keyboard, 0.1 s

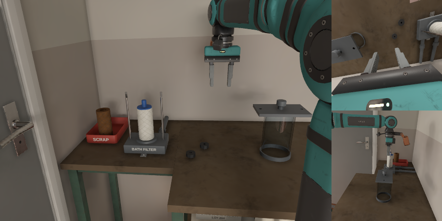R 178 204 807, -1 100 0, -99 -1 13, 46. Camera 469, -1 35 94, 100 4 0

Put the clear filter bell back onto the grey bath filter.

> d23 s4
